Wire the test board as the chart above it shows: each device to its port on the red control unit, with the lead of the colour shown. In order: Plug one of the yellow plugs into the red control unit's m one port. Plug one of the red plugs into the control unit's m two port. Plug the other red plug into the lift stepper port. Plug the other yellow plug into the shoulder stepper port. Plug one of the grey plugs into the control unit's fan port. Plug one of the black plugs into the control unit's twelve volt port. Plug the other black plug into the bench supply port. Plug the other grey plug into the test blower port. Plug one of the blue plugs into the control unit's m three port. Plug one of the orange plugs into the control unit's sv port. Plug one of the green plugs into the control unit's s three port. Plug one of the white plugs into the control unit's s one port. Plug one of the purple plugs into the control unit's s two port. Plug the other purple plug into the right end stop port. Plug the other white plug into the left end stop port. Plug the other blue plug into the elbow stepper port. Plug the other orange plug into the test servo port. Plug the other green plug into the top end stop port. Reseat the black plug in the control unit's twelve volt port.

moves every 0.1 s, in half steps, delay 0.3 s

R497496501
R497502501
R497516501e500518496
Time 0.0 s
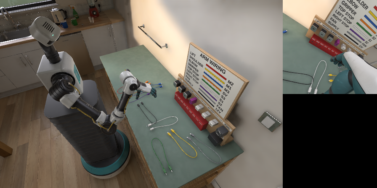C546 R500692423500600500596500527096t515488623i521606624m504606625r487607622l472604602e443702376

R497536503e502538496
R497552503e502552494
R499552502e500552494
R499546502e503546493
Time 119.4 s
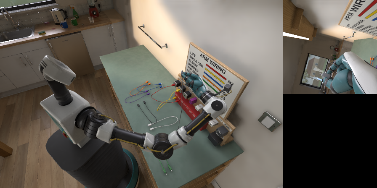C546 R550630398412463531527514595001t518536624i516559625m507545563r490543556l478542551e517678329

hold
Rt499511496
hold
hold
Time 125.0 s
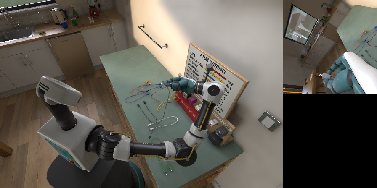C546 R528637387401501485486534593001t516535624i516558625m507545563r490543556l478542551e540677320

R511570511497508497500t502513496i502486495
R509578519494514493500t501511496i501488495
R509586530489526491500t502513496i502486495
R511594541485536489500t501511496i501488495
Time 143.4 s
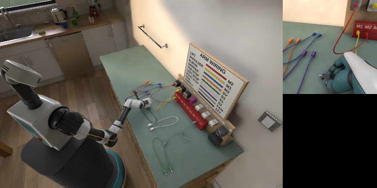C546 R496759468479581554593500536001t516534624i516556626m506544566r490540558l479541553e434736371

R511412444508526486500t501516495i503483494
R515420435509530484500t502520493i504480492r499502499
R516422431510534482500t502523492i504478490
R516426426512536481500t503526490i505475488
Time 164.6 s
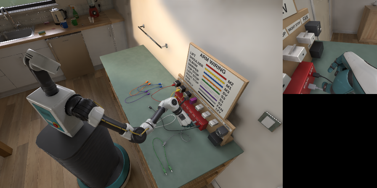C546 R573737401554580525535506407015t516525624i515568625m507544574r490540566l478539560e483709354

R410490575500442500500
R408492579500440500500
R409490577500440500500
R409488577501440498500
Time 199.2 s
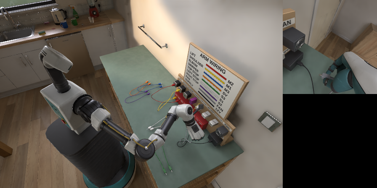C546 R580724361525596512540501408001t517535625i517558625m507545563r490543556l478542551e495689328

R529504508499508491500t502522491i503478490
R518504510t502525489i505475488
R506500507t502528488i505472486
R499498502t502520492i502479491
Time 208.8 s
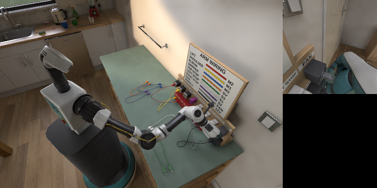C546 R605721366547586520546496411015t514526624i515569625m506543574r490540566l478539559e497701348

R429468535
R420480555
R419490563
R425498564
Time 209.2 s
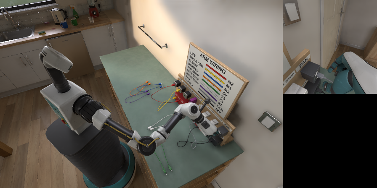C546 R596712367548585520546495411014t515526624i515568625m506543574r490540566l478539559e496694335

R441498551
R458498537
R476498520
hold
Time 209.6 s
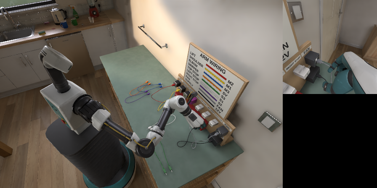C546 R581711380548586520546495411014t515526624i515568625m506543574r490540566l478539559e494701339

R497496503
hold
hold
hold
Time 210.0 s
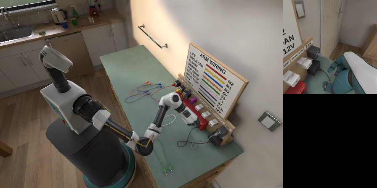C546 R577710383547586520546496411014t515526624i515568625m506543574r490540566l478539559e493705342

hold
R499498502
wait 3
B502503501
B507510506
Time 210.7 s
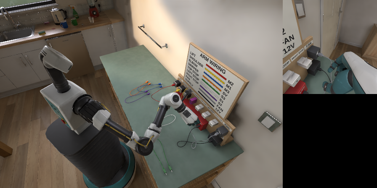C546 R577711384547586521546496411014t515526624i515568625m506543574r490540566l478539559e493705342

B514520512
R495496511 B522531518
B528540523
B532547526
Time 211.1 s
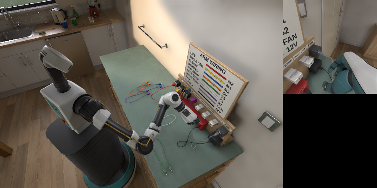C546 R576711390547586522548496412014t515526624i515568625m506543574r490540566l478539559e492705349

B535551528
B536552529
R502498496 B535551529
B531546527
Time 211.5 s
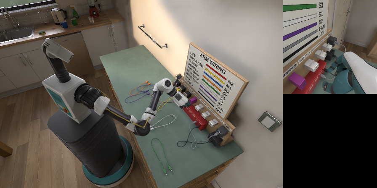C546 R566711434545586525555496417014t515526624i515568625m506543574r490540566l478539559e488705379

B528540524
B524534519
B516524513
B509513508
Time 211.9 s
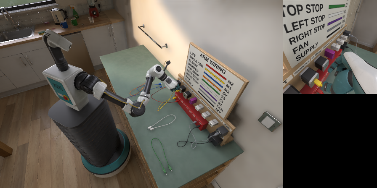C546 R557711467543586528561496421014t515526624i515568625m506543574r490540566l478539559e482705411

hold
hold
hold
hold
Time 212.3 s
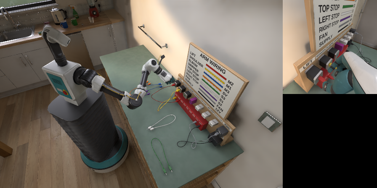C546 R552711480542586529563495422014t515526624i515568625m506543574r490540566l478539559e479704420

hold
hold
hold
hold
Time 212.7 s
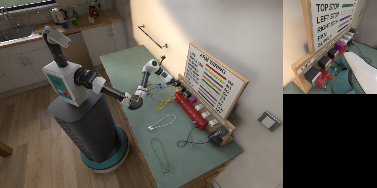C546 R553711479542586530563496422014t515526624i515568625m506543574r490540566l478539559e479705421

hold
hold
R490494509500502500500
R483494521501506498500
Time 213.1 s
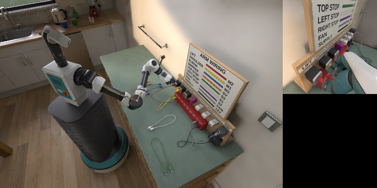C546 R553711479542586530563496422014t515526624i515568625m506543574r490540566l478539559e479705421

R468500539503514497500
R454508557503520497500
R442524571503524497500
R435538581503526497500
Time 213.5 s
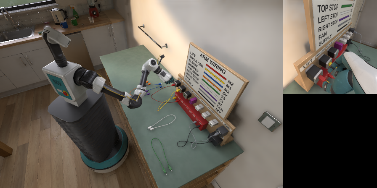C546 R550711482544585529559496419014t515526624i515568625m506543574r490540566l478539559e475712431

R433554582504528495500
R434566579504526495500
R438578574504524495500
R443582567504524495500
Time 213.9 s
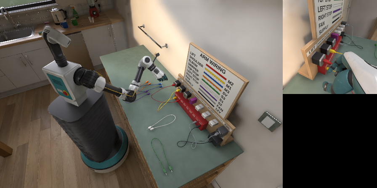C546 R538718498551583522544498410014t515526624i515568625m506543574r490540566l478539559e460723459

R452582558503520497500
R457576549505516498500
R470556535503512499500
R481536520503508499500
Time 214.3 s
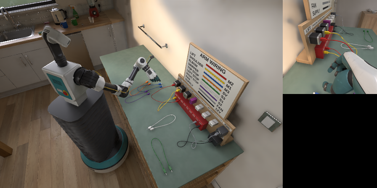C546 R527736513556582515528498404014t515526624i515568625m506543574r490540566l478539559e445725473

R491514507
hold
hold
hold
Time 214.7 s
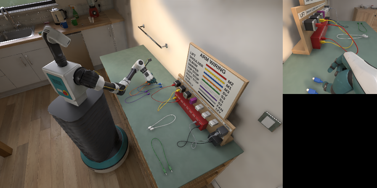C546 R523745518558581513522500402014t515526624i515568625m506543574r490540566l478539559e441725477

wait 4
R510500498
R525506497
R542520498
R548536499
R536548498
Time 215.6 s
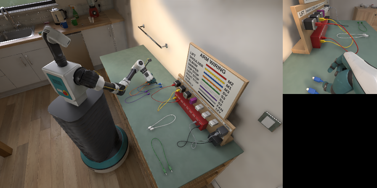C546 R526746518558581513522500402014t515526624i515568625m506543574r490540566l478539559e443724477

R520550500500500500500
R506544500
R504534502500500500500
R502522501
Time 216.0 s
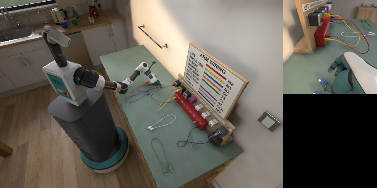C546 R534754517557581513522500402014t515526624i515568625m506543574r490540566l478539559e447722478

R500512500
hold
hold
hold
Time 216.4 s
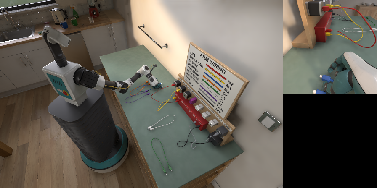C546 R535761518557581512522500402014t515526624i515568625m506543574r490540566l478539559e447721479

R498498499t500504500i500495500
hold
Rt500504500i500495500
R496498498500502500500t500504500i500494500
Rt500504500i501495500
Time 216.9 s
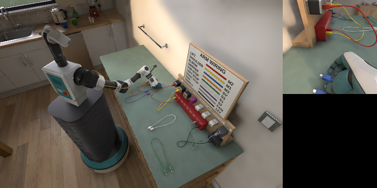C546 R535762518557581513522500402010t515528624i515565626m506543574r490540566l478539559e447721479

Rt500504500i501494500
Rt500505500i501494500
Rt499505500i500494500
Rt500507498i501493497
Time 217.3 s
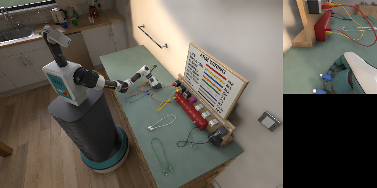C546 R535762518557581512521500402004t516532625i516559626m506543574r490540566l478539559e447720479

R498498499t501518493i503482492m500500497r500501498l501500498
Rt503529487i506473485r500500497
Rt503531486i506472485m500500497l501500497
Rt501523491i504479490m500500497r500500497
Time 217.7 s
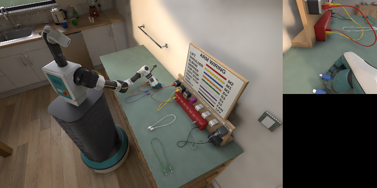C546 R535762518557581512521500402001t516533625i516556626m506543574r490540565l478539559e447720479

R498494499t500514495i502487495m500500497r500500497l501500498
R498488499t500513496i502488495m500500497l501500498
R498470499i502487495m500500497r500500497l500500498
R496448498501500498500m500500497l500500498
R494426500500500494500
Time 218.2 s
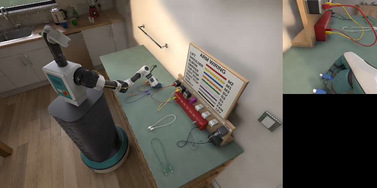C546 R535761518557581512521500402001t516534624i516556625m506543569r490540561l479539555e447720479

R491408501503500488500m500500497r500501498l500501498
R487398505504498480500
R482396506505498472500t501517494i503484493m500501498r500501498
R478398506508500466500t502520493i504481492m500501498r500501499l500501499
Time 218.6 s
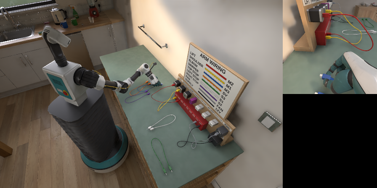C546 R535751518559580512521500402001t515534624i516556625m507544566r490540559l479540553e447721478

R477396508509500463500t502523491i504478490
R476398510511500459500t503525489i502476488r499501499l500501499
R474402511512500455500t507526488i497474486r499501499
R471404512512500451500t510527488i502472485
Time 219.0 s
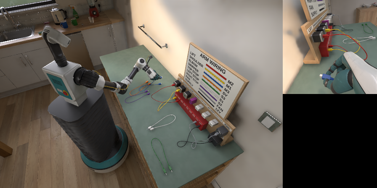C546 R531726520576563517522500402000t513535624i524555625m507545563r490541557l478541552e443723478

R470406514514500447500t511528487r500501499
R473410512514500452500
R478414510513500460500
R486410507510500472500
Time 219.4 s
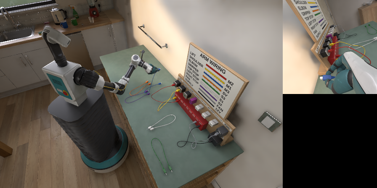C546 R527708522590538520522500402000t512535623i517555625m507545563r490542556l478542551e438725479

R492406503504500484500t506526489i504476488
R496402500t504518494i503483493m500501499r500501500
R496400500t502513496i501488495
R496398498
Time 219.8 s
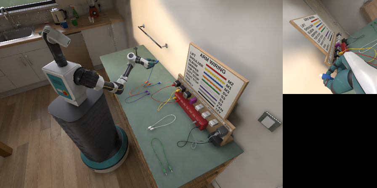C546 R524690524597513522522502402001t517534624i517556625m507545563r490543556l478542551e438723482

R496400498i500487495
R496402498501500498500t501513496m500500501
R496402498
R496406498
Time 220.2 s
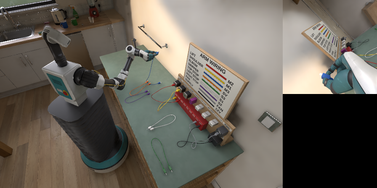C546 R524667524597512522522501402002t518534624i516556625m507546562r490543556l478542551e442715489

R496408498
R496408498
R496408498
R496412500
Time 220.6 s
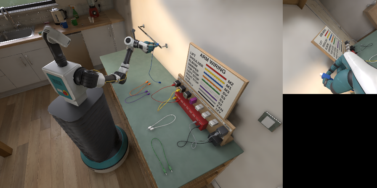C546 R524651524597512522522501402002t518534624i516556625m507546563r490543556l478542551e446704497

R494418500
R494434498t500513496
R497452497
R496472498
